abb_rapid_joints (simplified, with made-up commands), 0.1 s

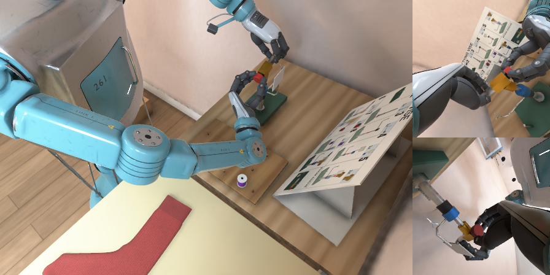R joints 81 2 -116 46 36 74 -49, 516 148 958, 36 88 30, -93 36 6, 20, tips 9 29 123, 25 64 125, 6 63 125. L joints 122 56 -117 126 41 -57 58, 545 219 991, 33 21 -92, -87 44 -21, 12, tips 16 -32 124, 25 -59 126, 6 -59 125. Torso joints 261. Base. Camera 607 -470 1507, -24 56 -79, 95 31 -7
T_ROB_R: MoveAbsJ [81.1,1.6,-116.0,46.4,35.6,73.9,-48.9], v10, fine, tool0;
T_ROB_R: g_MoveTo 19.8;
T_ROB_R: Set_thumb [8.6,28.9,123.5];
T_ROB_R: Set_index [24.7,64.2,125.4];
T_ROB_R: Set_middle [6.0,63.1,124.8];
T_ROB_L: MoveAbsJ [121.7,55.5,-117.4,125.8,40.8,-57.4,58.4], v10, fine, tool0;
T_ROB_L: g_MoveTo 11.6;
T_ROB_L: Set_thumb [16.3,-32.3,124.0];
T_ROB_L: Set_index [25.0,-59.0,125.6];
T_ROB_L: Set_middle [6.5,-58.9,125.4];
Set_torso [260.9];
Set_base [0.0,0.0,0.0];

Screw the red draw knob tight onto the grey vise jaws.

T_ROB_R: MoveAbsJ [80.9,1.5,-116.0,46.1,35.7,74.1,-48.7], v20, fine, tool0;
T_ROB_R: g_MoveTo 22.4;
T_ROB_R: Set_thumb [9.6,27.4,123.5];
T_ROB_R: Set_index [24.8,66.9,125.5];
T_ROB_R: Set_middle [6.0,64.9,125.0];
T_ROB_L: MoveAbsJ [121.6,55.5,-117.4,125.8,40.6,-57.3,58.4], v20, fine, tool0;
T_ROB_L: g_MoveTo 0.0;
T_ROB_L: Set_thumb [19.6,-50.1,118.1];
T_ROB_L: Set_index [22.5,-48.1,121.7];
T_ROB_L: Set_middle [5.8,-50.9,121.9];
Set_base [0.1,0.0,0.0];
